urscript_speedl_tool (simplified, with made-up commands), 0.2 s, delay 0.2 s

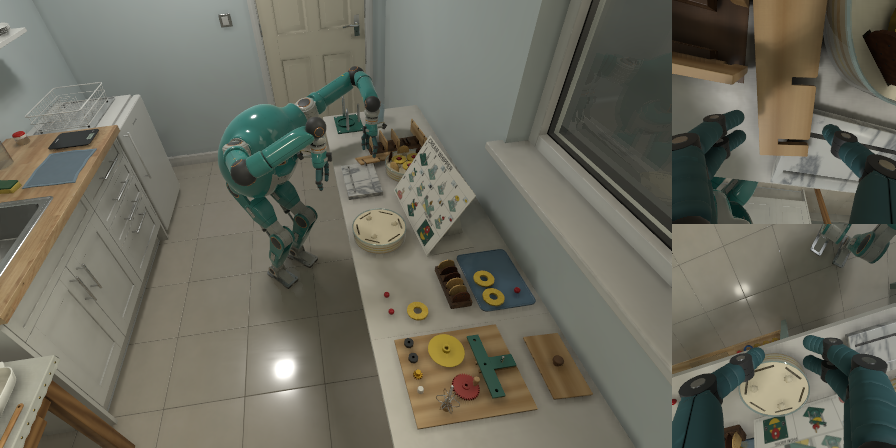R -118 877 1185, -1 100 1, 15 -1 99, 39, tips 0 -29 145, 12 27 146, -12 27 146. L 92 1038 1642, -7 99 -11, 36 -8 -93, 80, tips 0 49 145, 12 -48 147, -12 -48 147. Base. Camera 1110, -5 68 73, 100 7 0

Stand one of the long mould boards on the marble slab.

right: speedl(in_tool([0.000, 0.000, 0.000, 0.00, 0.00, 0.00]), a=5)
right: rq_move(175)
right: set_thumb([0.000, 0.000, 0.000])
right: set_index([0.000, 0.000, 0.000])
right: set_middle([0.000, 0.000, 0.000])
left: speedl(in_tool([0.009, 0.001, 0.012, 0.00, 0.00, 0.00]), a=5)
left: rq_move(93)
left: set_thumb([0.000, 0.000, 0.000])
left: set_index([0.000, 0.000, 0.000])
left: set_middle([0.000, 0.000, 0.000])
set_base([0.000, 0.000, 0.00])
